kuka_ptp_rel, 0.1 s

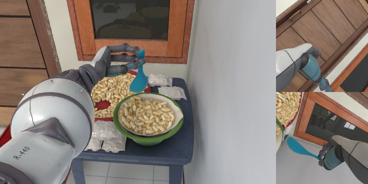R joints -29 62 25 118 -50 -50 38, 513 -734 968, 36 -93 -8, 92 34 21, 0, tips 20 46 153, 33 66 154, 7 65 154. L joints 17 33 -24 111 69 11 33, 638 102 896, 51 -86 -2, -83 -48 -28, 119, tips 21 13 152, 30 -130 154, 6 -130 154. Torso joints 481. Camera -153 -801 1351, 79 8 -61, 9 -100 -2

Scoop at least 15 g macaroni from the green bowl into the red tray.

R: PTP_REL {A1 -1.84, A2 -2.31, A3 2.55, A4 -1.44, A5 -3.98, A6 3.56, A7 4.28}
L: PTP_REL {A1 0.01, A2 0.06, A3 -0.11, A4 -0.07, A5 -0.04, A6 0.10, A7 0.08}
